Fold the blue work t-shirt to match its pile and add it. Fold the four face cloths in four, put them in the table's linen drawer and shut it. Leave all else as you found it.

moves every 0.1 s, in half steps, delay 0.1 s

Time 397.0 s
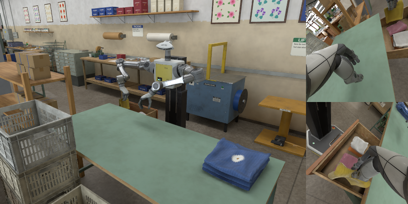C520 R419693811477595521571531437002t516534635i526551635m504552636r489552631e402608896 L480672693500600500598500480042t514478634i524421635m506420635r489420631e589598678

R483532517511500512500t505537484
R489532512509500511500t505537484
R501532502509500511500t505537485
R515530490508500509500t505537485
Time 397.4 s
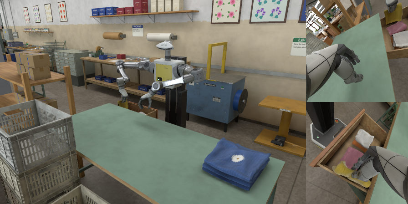C520 R415700815470591527569541440002t516534635i526551635m504552636r489552631e402612895 L480672693500600500598500480042t514478634i524421635m506420635r489420631e589598678

R523530480505500509500t505537484
R528530478504500507500t505537484
R530528477t505537485
R531526475t505537485
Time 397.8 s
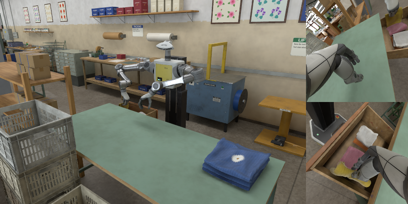C520 R419707811465589531566547441002t516534635i526551635m504552636r489552631e401623890 L480672693500600500598500480042t514478634i524421635m506420635r489420631e589598678

R530524477t505537485
R528522478499500498500t505537485
R528520478497500497500t505537485
R528520478496500495500t505537485
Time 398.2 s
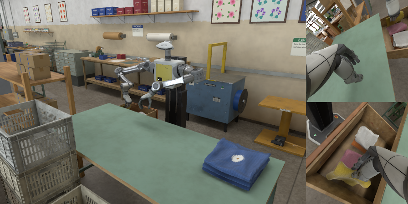C520 R425712806466589531567546441002t516534635i526551635m504552636r489552631e400633884 L480672693500600500598500480042t514478634i524421635m506420635r489420631e589598678

R530522477495500497500t505537485
R528522478495500497500t505537485
R528522478495500494500t505537485
R527520479493500492500t505537484
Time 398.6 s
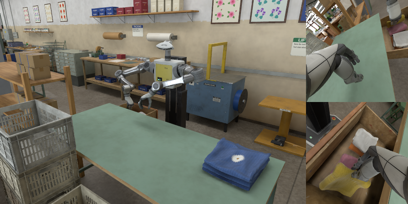C520 R430716801468590528568543440002t516534635i526551635m504552636r489552631e401640881 L480672693500600500598500480042t514478634i524421635m506420635r489420631e589598678

R524520479493500492500t505537484
R522518483492500494500t505537484
R518514487493500495500t505537485
R513510491495500494500t505537485
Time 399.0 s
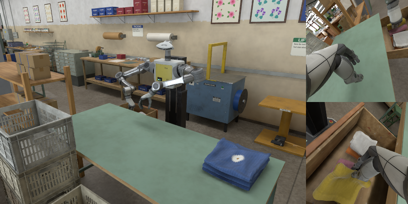C520 R435721797473593524570536438002t516534635i526551635m504552636r489552631e403645878 L480672693500600500598500480042t514478634i524421635m506420635r489420631e589598678

R509506492t505537484
R506502498497500497500t505537484
R504500499t505537485
Rt505537485
